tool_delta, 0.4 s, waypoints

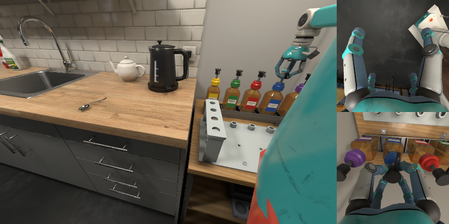R 550 165 574, 2 100 2, -57 -1 82, 13, tips 0 -13 121, 13 0 121, 0 14 121, -13 0 121. L -530 126 -26, 0 100 0, 68 0 73, 126, tips 0 73 123, 73 0 123, 0 -73 123, -73 0 123. Base. Head -47 33. Camera 416, 0 54 84, 100 0 0

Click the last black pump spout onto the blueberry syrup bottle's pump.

R499499500501502500487t500530475i459501459m499460458r541501458 L501503499500500500500 B500500500
